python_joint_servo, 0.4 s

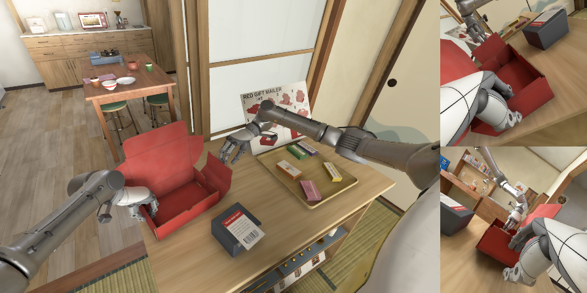R joints 43 42 -32 78 119 -72 -71, 650 -149 101, -4 51 -86, -2 86 51, 41, tips 14 23 134, 25 79 136, 7 82 136, -11 43 71. L joints 50 55 -59 96 98 -56 -48, 622 211 39, 0 0 -100, -8 100 0, 4, tips 17 -39 134, 25 -60 134, 6 -59 133, -11 -47 59. Torso joints 705. Base. Camera 130 242 667, 66 -44 -60, -55 -84 1
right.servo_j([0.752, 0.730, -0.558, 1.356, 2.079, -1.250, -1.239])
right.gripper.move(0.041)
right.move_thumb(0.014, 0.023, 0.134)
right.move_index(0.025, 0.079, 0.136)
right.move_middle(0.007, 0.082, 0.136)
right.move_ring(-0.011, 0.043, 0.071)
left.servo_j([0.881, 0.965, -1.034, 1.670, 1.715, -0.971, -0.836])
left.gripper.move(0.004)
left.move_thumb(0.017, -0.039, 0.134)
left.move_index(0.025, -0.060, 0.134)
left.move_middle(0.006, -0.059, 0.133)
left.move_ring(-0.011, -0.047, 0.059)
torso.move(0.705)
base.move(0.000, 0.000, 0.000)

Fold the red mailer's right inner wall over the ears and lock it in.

right.servo_j([0.770, 0.675, -0.609, 1.451, 2.004, -1.148, -1.128])
right.gripper.move(0.042)
right.move_index(0.025, 0.078, 0.135)
right.move_ring(-0.011, 0.044, 0.071)
left.servo_j([0.881, 0.961, -1.034, 1.666, 1.717, -0.970, -0.838])
left.gripper.move(0.001)
left.move_thumb(0.017, -0.063, 0.124)
left.move_index(0.024, -0.052, 0.131)
left.move_middle(0.005, -0.050, 0.128)
left.move_ring(-0.011, -0.047, 0.060)
